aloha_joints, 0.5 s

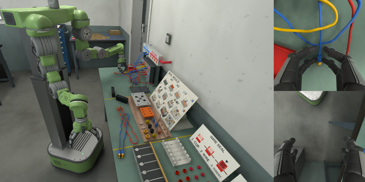R joints 34 -18 66 63 56 -143 -13, 406 -419 52, 0 0 -100, 82 57 0, 126, tips 18 -74 147, 18 74 147, -18 74 147, -18 -74 147. L joints 70 -4 73 24 65 -127 23, 306 572 30, 26 -26 -93, -70 -71 0, 16, tips 19 16 146, 18 -15 146, -18 -16 146, -18 15 146. Torso joints 693. Base. Camera 787 -938 756, -17 83 -52, 97 24 6
[1.220, -0.063, 1.269, 0.416, 1.130, -2.214, 0.398, 0.13, 0.019, 0.016, 0.146, 0.018, -0.015, 0.146, -0.018, -0.016, 0.146, -0.018, 0.015, 0.146, 0.600, -0.322, 1.145, 1.102, 0.975, -2.488, -0.232, 1.00, 0.018, -0.074, 0.147, 0.018, 0.074, 0.147, -0.018, 0.074, 0.147, -0.018, -0.074, 0.147, 0.693, 0.000, 0.000, 0.000]

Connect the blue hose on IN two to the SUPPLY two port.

[1.219, -0.054, 1.258, 0.410, 1.131, -2.210, 0.395, 0.15, 0.019, 0.017, 0.147, 0.018, -0.017, 0.147, -0.018, -0.018, 0.147, -0.018, 0.018, 0.147, 0.600, -0.322, 1.145, 1.102, 0.975, -2.488, -0.232, 1.00, 0.018, -0.074, 0.147, 0.018, 0.074, 0.147, -0.018, 0.074, 0.147, -0.018, -0.074, 0.147, 0.693, 0.000, 0.000, 0.000]
